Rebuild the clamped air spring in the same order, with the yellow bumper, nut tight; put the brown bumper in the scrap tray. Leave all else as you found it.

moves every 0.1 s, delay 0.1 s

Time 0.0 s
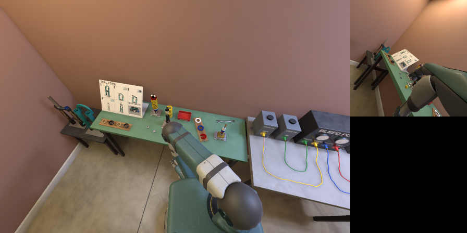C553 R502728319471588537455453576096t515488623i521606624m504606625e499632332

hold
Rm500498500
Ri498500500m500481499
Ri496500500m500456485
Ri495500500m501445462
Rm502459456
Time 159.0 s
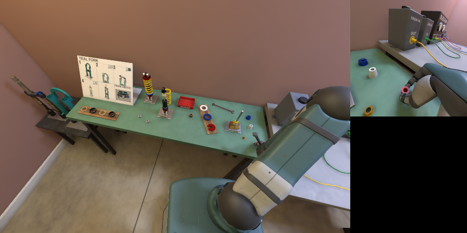C553 R628693347493587549599500514007t516530624i516560625m507544567e596561307

R500489500
R499478501500499500500m500500497
R494466506500498500500
R490457511500496500500
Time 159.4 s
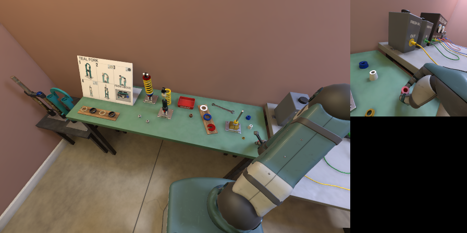C553 R627687347493587548599500515007t516530624i516560625m507544564e590554303

R486453515500495500500m500501499
R485453517500494500500
R484453518500494500500
R483453518500494500500
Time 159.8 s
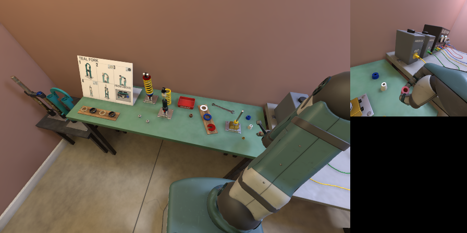C553 R622667353489587548597500522007t516530624i516560625m507545563e575539294

R482453518500494500500
R481455520500494500500
R477464527500492501500
R471475533500490501500
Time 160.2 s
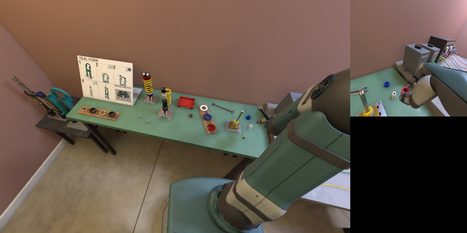C553 R614647362485587546595500531007t516530624i516560625m507545563e561532284

R467487536500489500500
R468496535501490500500
R476505526501493500500
R485511515500496500500
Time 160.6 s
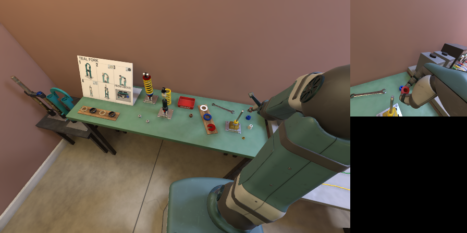C553 R602642375478587544589500545007t516530624i516560625m507545563e559533287

R492509507500498500500
hold
hold
hold
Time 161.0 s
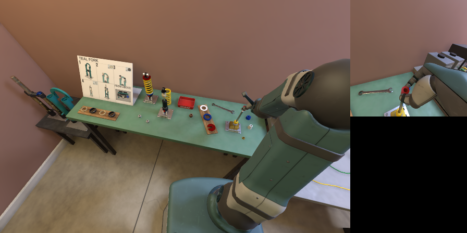C553 R599645378477587543588500547007t516530624i516560625m507545563e560534289

hold
R501505500
R501510501t500510497
R501513501
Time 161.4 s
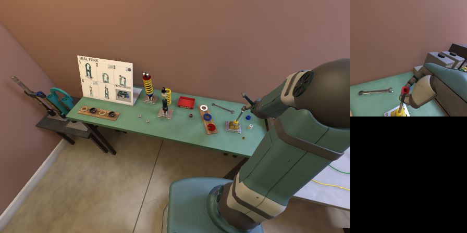C553 R599647378477587543588500547007t515530624i516560625m507545563e561534291

R500514500
R500518499
R500524500
R500531500
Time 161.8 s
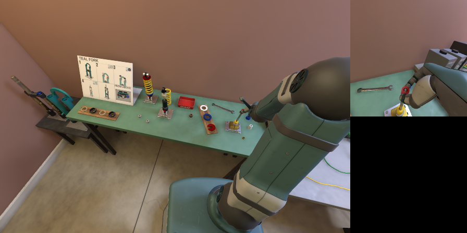C553 R599655378477587543588500547007t515530624i516560625m507545563e564537297

R500535500
R500536500
R500533500
R500525500
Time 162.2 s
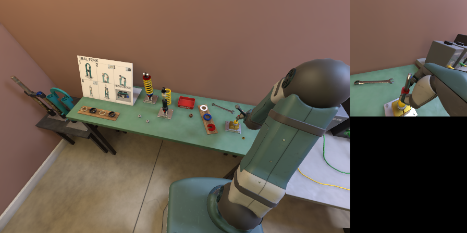C553 R599670378477587543588500547007t515530624i516560625m507545563e570545308

R500516500
R500508499
hold
hold
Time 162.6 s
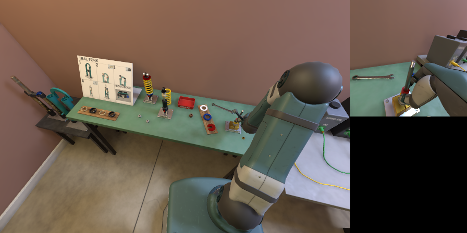C553 R599675378477587543588500547007t515530624i516560625m507545563e572548311

Rt500507498i501492498
Rt500502499i500497499
Rt500499500i500501500
Rt500497500i500503500
Rt500495500i500505500
Rt500484500i500517500m500501503
Rt501488500i500515500m500499504
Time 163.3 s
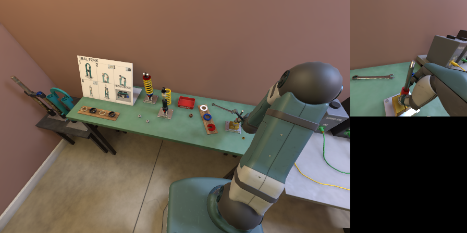C553 R599675378477587543588500547014t515526624i515565625m507545563e572548311

Rt500492500i500510500m499500506
Rm499500506
Rm499500506
R501498500m500499505
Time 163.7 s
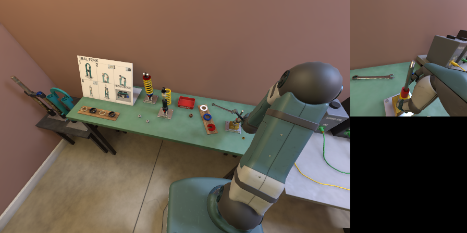C553 R599675378477587543588500547031t515515624i515578625m506544570e572548311

R503490496500501500500
R507483491500503500500
R516482485500505500500
R527486484500507500500
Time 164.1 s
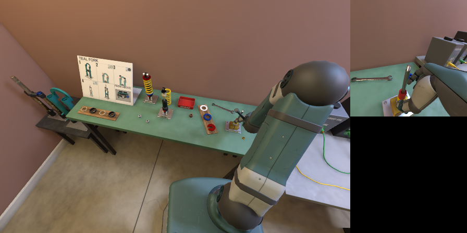C553 R601670376478587544589500545031t515515624i515578625m506543574e571544306

R537494500500507500500
R543502517500506500500
R542513527500504500500
R538521528500503500500
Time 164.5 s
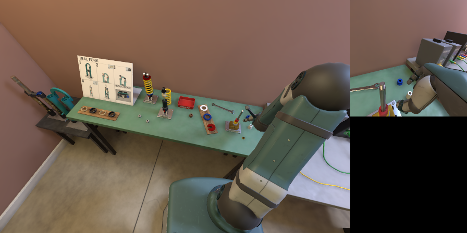C553 R617668378482587546593500536031t515515624i515578625m506543574e577548307

R532527527
R527529524500501499500
R520525519
R514517513
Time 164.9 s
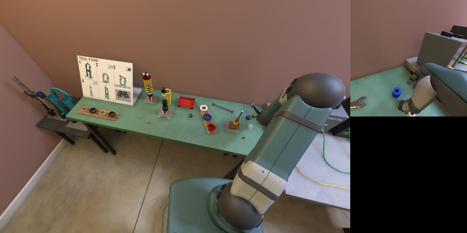C553 R630680389483587546594500534031t515515624i515578625m506543574e586561316

R507508506
hold
hold
hold
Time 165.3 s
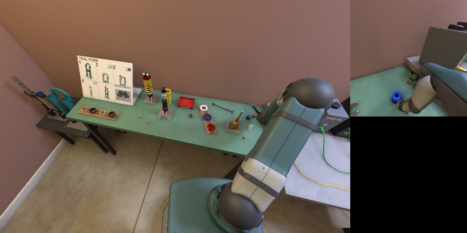C553 R632683392483587546594500534031t515515624i515578625m506543574e587564318

hold
R499507503
R497513507500499500500
R496517509
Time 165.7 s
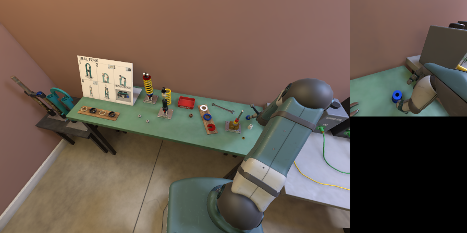C553 R632686393483587546594500535031t515515624i515578625m506543574e587566320

R496518509500499500500
R497516508500499500500
R498512506500499500500
R498506503
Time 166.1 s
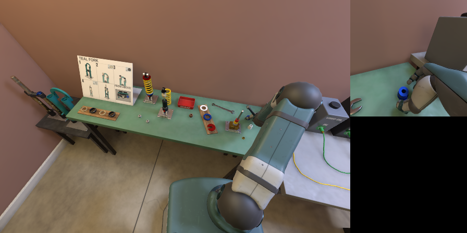C553 R630692396482587545593500536031t515515624i515578625m506543574e588572323

R499501501
hold
hold
Rt500505500i500495500
hold
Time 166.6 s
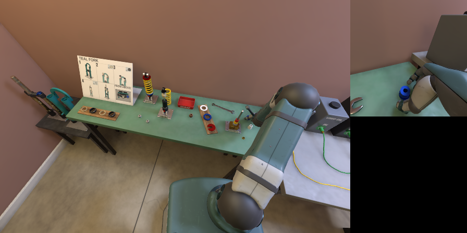C553 R630693397482587546593500537030t515516624i515577625m506543574e588572323

Ri500495500
Rt500504500i500495500
Ri500495500
Rt500503500i500495500
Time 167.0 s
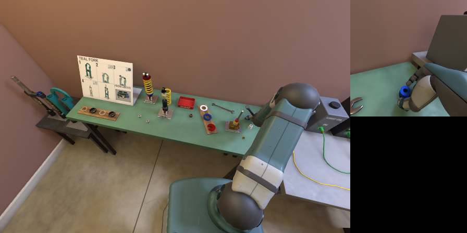C553 R630693397482587546593500537021t515521624i515571625m506543574e588572324

Rt500503500i500495500
Rt500503500i500495500
Rt500503500i500495500
Rt500503500i500495500
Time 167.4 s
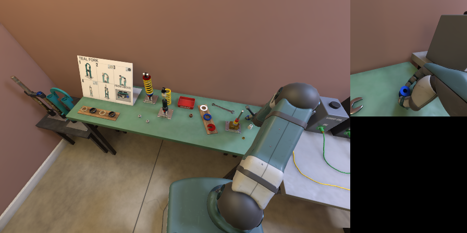C553 R630693397482587546593500537015t515524624i516565626m506543574e588572324

Rt500504500i500495500
Rt500501500i500498499
Rt500504499i500495498m500500499
Rt500508498i501491497m500500497
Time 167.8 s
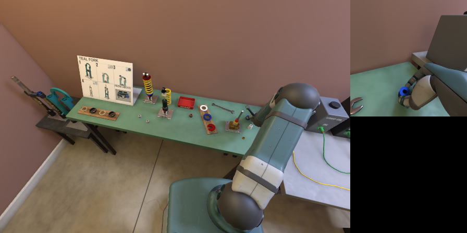C553 R630693397482587546593500537013t515525624i515563625m506544574e588572323

Rt501510498i502490497
Rm500500497
Rt501511498m500500497
Rm500500497
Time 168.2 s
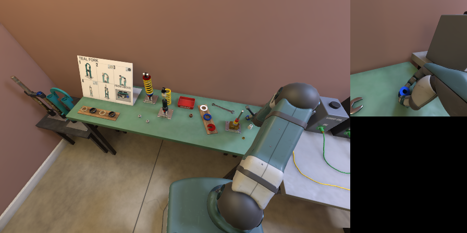C553 R630693397482587546593500537012t515526624i516562625m506544569e588572324

Rm500500497
hold
R500499500m500500497
R500491500
R499480499m500500497
R494469495
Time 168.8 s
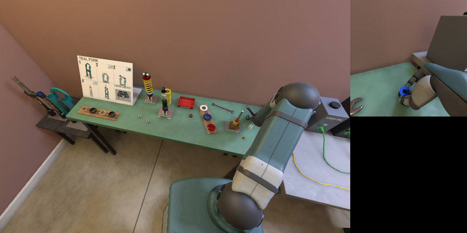C553 R630690397482587545593500537012t515526624i516562625m506544566e587569322

R489462490500499500500
R484459486m500501498
R482458484500499500500
R481458483500499500500
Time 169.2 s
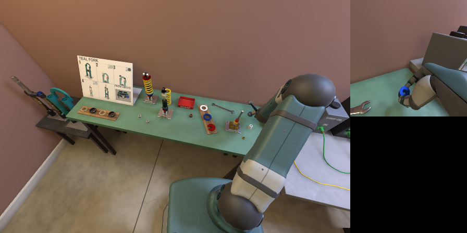C553 R625674392482587546593500537012t515526624i516562625m506544563e580554313

R480458482
R480458483499498500500
R479459483
R478460484500498500500
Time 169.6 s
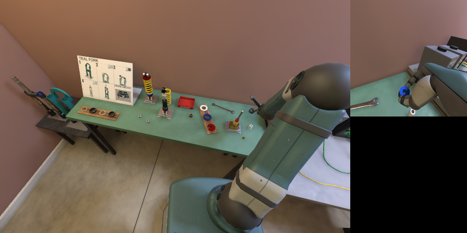C553 R617656384481587545592500539013t515526624i516562625m506545563e570541300

R476462485500498500500
R469474489500496501500
R464488494499494501500
R472501499499495500500
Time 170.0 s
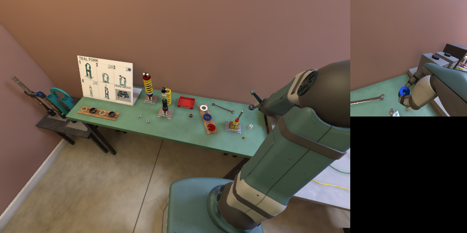C553 R605643378479587544590500543013t515526624i516562625m506545563e560533288

R484508501500497500500
R492508501
hold
hold
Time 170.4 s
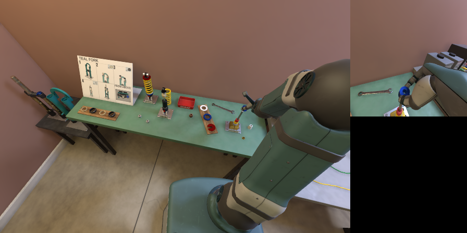C553 R599645378477587543588500547013t515526624i516562625m506545563e559533289

hold
hold
R502505501
R503511501
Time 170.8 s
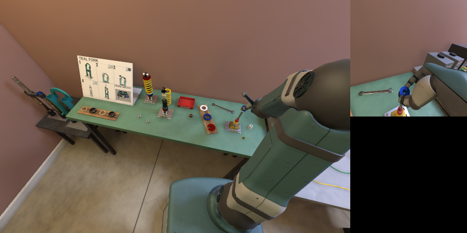C553 R599646378477587543588500547013t515526624i516562625m506545563e560534290

R502514501
R501515501
R500521500
R500529500
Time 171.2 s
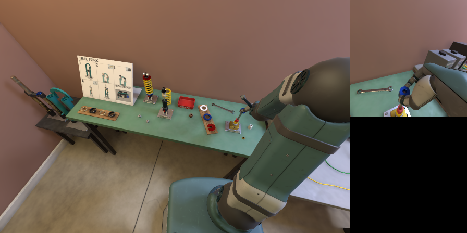C553 R600653379477587543588500547013t516526624i516562625m506545563e563536295

R501535500
R501536500
R500529500
R500519500
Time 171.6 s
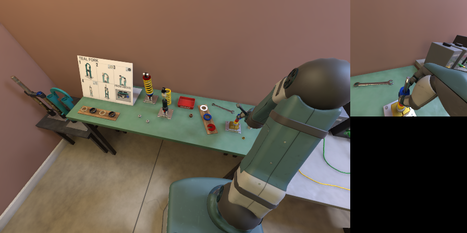C553 R599667378477587543588500547013t515526624i516562625m506545563e569544306

R500509500
hold
hold
R501500500
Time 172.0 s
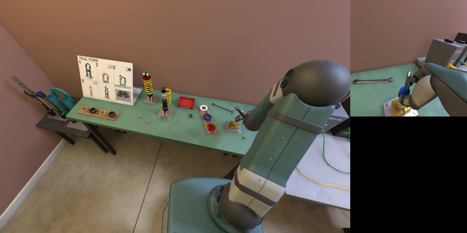C553 R599669378477587543588500547013t515526624i516562625m506545563e570545308

hold
Rt501508498i500493498
Rt500503499i500498499
Rt500499500i500501500
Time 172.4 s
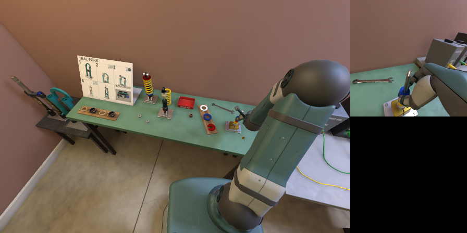C553 R599669378477587543588500547013t516525624i516562625m506545563e570545307

Rt500497500i501503500
Rt500495500i501505500
Rt500490500i500513500m500499505
Rt500494500i499511500m500499506
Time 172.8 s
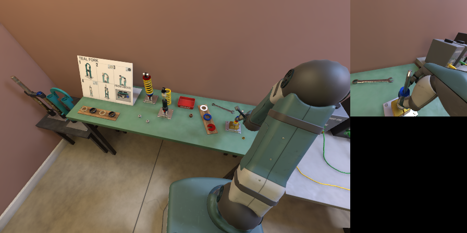C553 R600669378477587543588500547022t516520624i516569625m506544564e570545307

Rm500500506
Rm500500506
Rt500501500m500500505
R500499499m500500504
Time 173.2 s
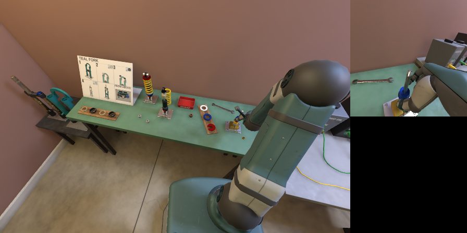C553 R600669378477587543588500547028t516517624i516576625m506544572e570545307

R502492496500501500500
R505484491500502500500
R512482481500505500500
R520486474500507500500
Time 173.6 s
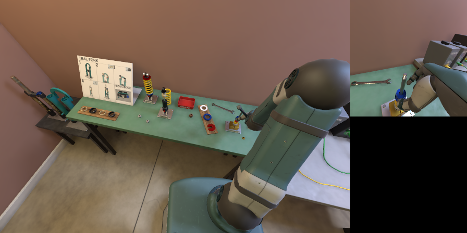C553 R602664374479587544590500544028t516517624i516576625m506544574e569541302

R528499475500508500500
R534513482500509500500
R535526494499507500500
R533532506500505500500
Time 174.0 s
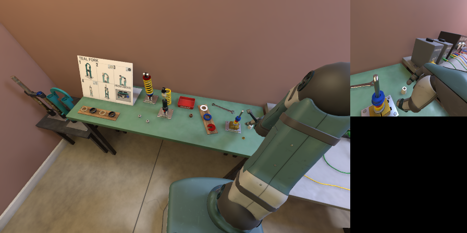C553 R615668367484587546594500533028t516518624i516576625m506544574e575544302

R530533510500504500500
R528530509500503499500
R521523506500502499500
R515516504500502500500
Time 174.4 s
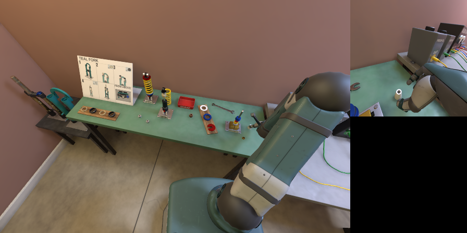C553 R626681371486587547596500529028t516518624i515576625m506544574e585555310

R508508502
R503502500
hold
hold
hold
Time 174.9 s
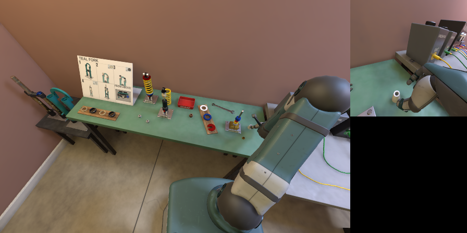C553 R628683372486587547596500528028t516518624i515576625m506544574e587557311

R499506503500499500500
R498513507
R497518510500498500500
R497519510
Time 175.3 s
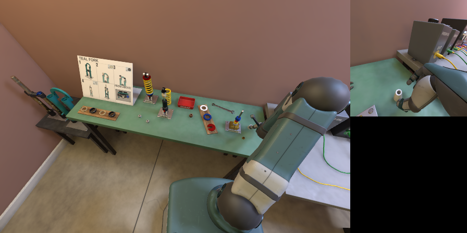C553 R628688374486587547596500529028t516518624i515576625m506544574e588561314

R497515508500499500500
R498511506500499500500
R499506503
hold
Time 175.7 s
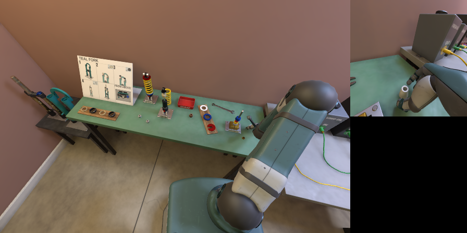C553 R627693377485587546595500531028t516518624i515576625m506544574e590566318

hold
Rt500505500i500496500
hold
Ri500496500
Rt500504500i500496500
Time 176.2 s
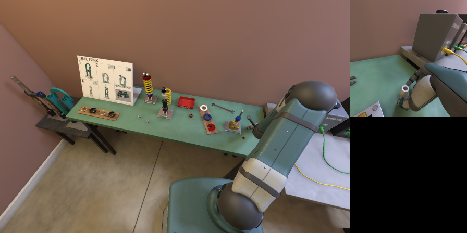C553 R627693377485587546595500531022t516522624i516572625m506544574e590566318

Rt499504500
Rt499504500i499496500
Rt500504500i500496500
Rt500504500i500496500
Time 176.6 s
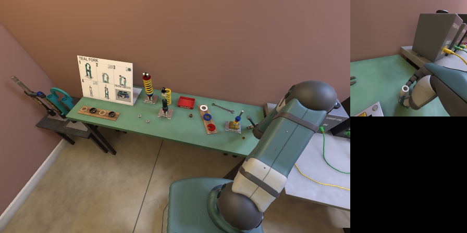C553 R627693377485587546595500531015t515526624i515568625m506544574e590566318

Rt500504500i500496500
Rt500504500i500496500
Rt500504500i500496500
Rt500504500i500496500
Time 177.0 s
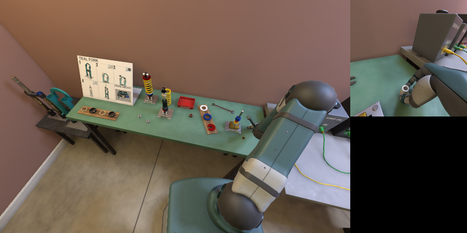C553 R627693377485587546595500531009t515530625i515564625m507544574e590566318

Rt500503499i500497499
Rt500506498i501494498m500500498
Rt501510497i502491497m500500497
Rm500500497
